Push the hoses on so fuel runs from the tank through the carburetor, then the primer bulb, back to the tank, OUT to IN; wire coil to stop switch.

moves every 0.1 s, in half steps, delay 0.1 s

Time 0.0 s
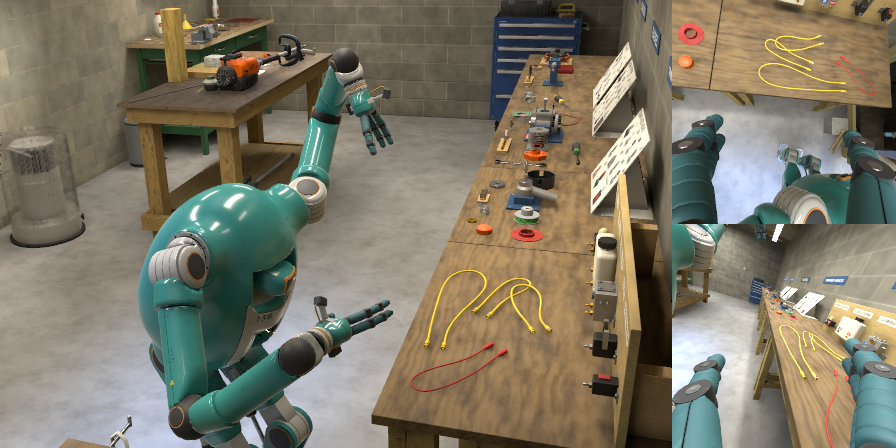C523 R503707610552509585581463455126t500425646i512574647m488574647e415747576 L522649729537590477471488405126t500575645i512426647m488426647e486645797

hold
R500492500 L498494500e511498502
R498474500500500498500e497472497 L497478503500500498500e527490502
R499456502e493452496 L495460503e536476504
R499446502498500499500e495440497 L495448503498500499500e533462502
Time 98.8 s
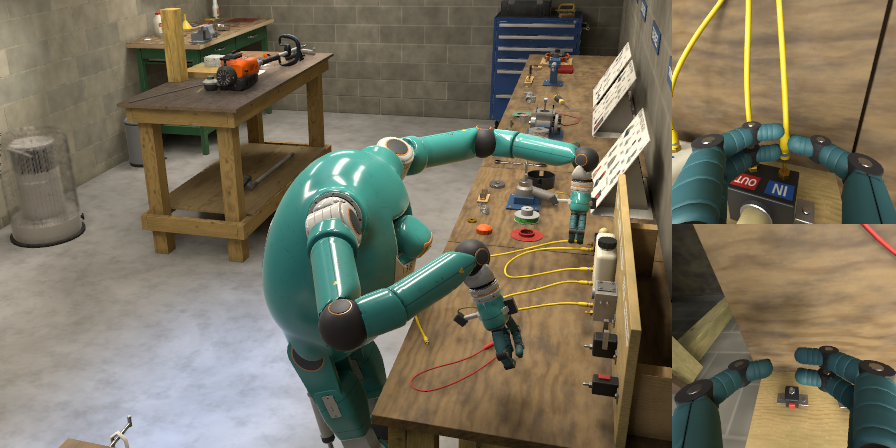C523 R581716572536591478533510594021t500480629i512518630m488518630e496679549 L658724729491597478533524591004t500512629i512492631m488491631e601664783

L510504497
L508502498
L506502498
L504502499
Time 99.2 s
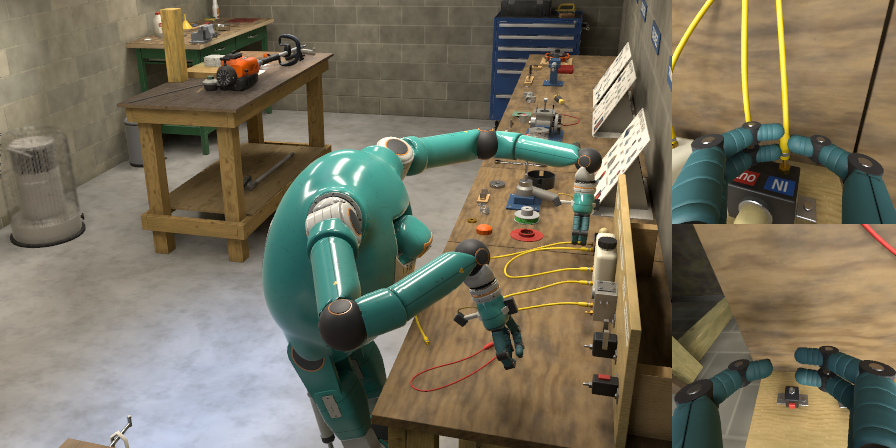C523 R581716572536591478533510594021t500480629i512518630m488518630e496679549 L660725728491597478533524591004t500512629i512492631m488491631e602665781

L503502497
L505500496
L506500498
L506500498
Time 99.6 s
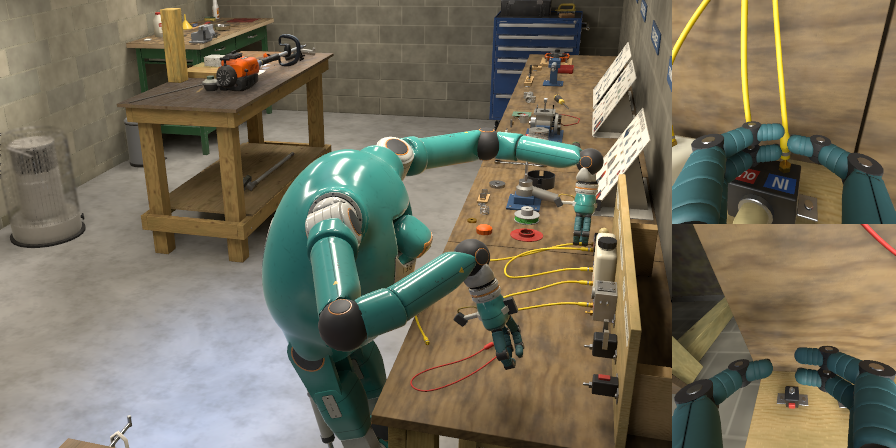C523 R581716572536591478533510594021t500480629i512518630m488518630e496679549 L661725728491597478533524591003t500512629i512492631m488491631e603665780

L508498498
L512498498
L513498496t500495497i500505497m500505498
L513500496
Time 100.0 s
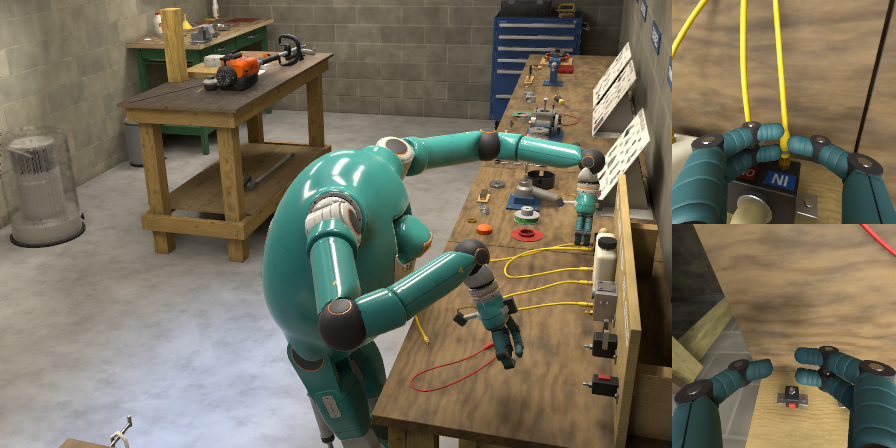C523 R581716572536591478533510594021t500480629i512518630m488518630e496679549 L662725728490597478533524591003t500512629i512492632m488491631e603665779

L513500496
L515498495t500494496i500506496m500506497
L515498495
L515500495
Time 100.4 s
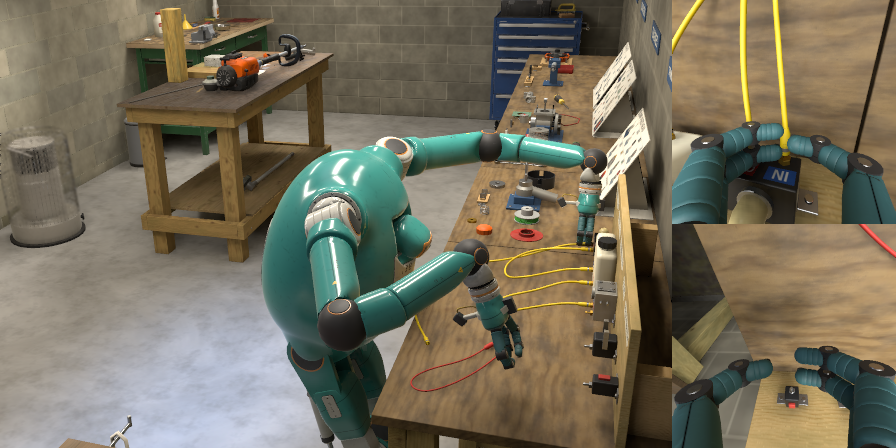C523 R581716572536591478533510594021t500480629i512518630m488518630e496679549 L663725727490597478533524591003t500512629i512491632m488491630e604666777

Lt500492496i500508495m500507497
hold
hold
Lt500491495i500509495m500508496
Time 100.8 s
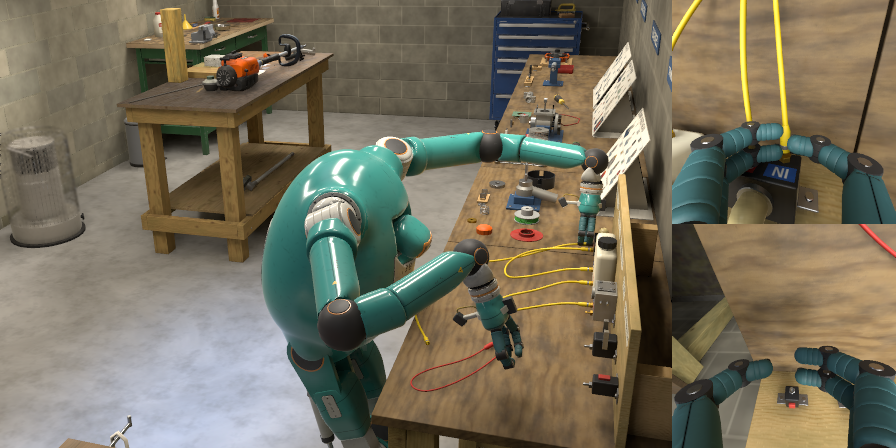C523 R581716572536591478533510594021t500480629i512518630m488518630e496679549 L664725727490597478534524591003t500512629i512491632m488492631e604666776

hold
Lt500490494i500510494
hold
Lt500489493i500511493m500509495
L510500497
L504500499t500488493i500512493m500510495
L496500501
L487500504t500487491i500512492m500511493e491490518
